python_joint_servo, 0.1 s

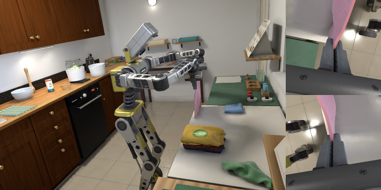R joints 88 20 -77 87 95 -82 -23, 472 16 1040, 1 36 -93, 100 -2 0, 3. L joints 90 57 -81 91 107 -88 -56, 474 246 1035, -1 -35 -94, -100 2 0, 3. Torso joints 431. Base. Camera 702 -1428 1501, -38 87 -31, 93 35 -14
right.servo_j([1.529, 0.357, -1.351, 1.513, 1.660, -1.431, -0.403])
right.gripper.move(0.003)
left.servo_j([1.570, 0.993, -1.419, 1.586, 1.869, -1.529, -0.982])
left.gripper.move(0.003)
torso.move(0.431)
base.move(0.000, 0.000, 0.000)

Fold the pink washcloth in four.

right.servo_j([1.520, 0.335, -1.353, 1.444, 1.654, -1.429, -0.456])
right.gripper.move(0.000)
left.servo_j([1.556, 0.958, -1.422, 1.526, 1.857, -1.524, -1.014])
left.gripper.move(0.000)
